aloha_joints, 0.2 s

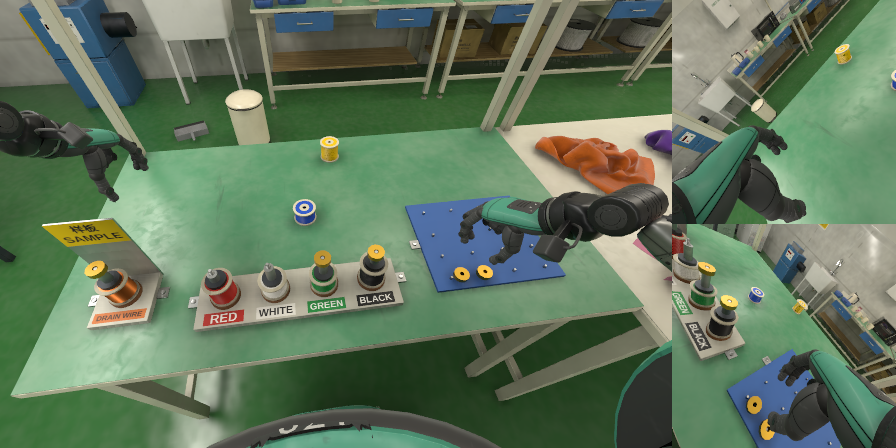R joints -30 54 22 127 63 -60 -8, 367 -324 118, 0 1 -100, 90 43 1, 44, tips 14 17 124, 24 76 125, 6 77 125, -10 40 66, -21 39 60. L joints 46 54 -36 84 65 -62 -2, 585 343 169, 1 -1 -100, -96 29 -1, 74, tips 15 -2 125, 23 -91 125, 7 -91 125, -10 -40 66, -22 -39 59. Torso joints 338. Base. Head -8 49. Camera 95 -10 569, 62 -9 -78, -13 -99 1
[0.801, 0.949, -0.631, 1.466, 1.133, -1.078, -0.038, 0.77, 0.015, -0.002, 0.125, 0.023, -0.091, 0.125, 0.007, -0.091, 0.125, -0.010, -0.040, 0.066, -0.022, -0.039, 0.059, -0.515, 0.948, 0.391, 2.219, 1.104, -1.043, -0.145, 0.46, 0.014, 0.017, 0.124, 0.024, 0.076, 0.125, 0.006, 0.077, 0.125, -0.010, 0.040, 0.066, -0.021, 0.039, 0.060, 0.338, 0.000, 0.000, 0.000, -0.135, 0.848]

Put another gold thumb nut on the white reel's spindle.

[0.801, 0.949, -0.631, 1.464, 1.132, -1.078, -0.039, 0.77, 0.015, -0.002, 0.125, 0.023, -0.091, 0.125, 0.007, -0.091, 0.125, -0.010, -0.040, 0.066, -0.021, -0.039, 0.059, -0.550, 0.889, 0.384, 2.116, 1.052, -0.973, -0.181, 0.47, 0.014, 0.016, 0.124, 0.024, 0.076, 0.125, 0.006, 0.076, 0.125, -0.010, 0.040, 0.066, -0.021, 0.039, 0.059, 0.338, 0.000, 0.000, 0.000, -0.137, 0.846]
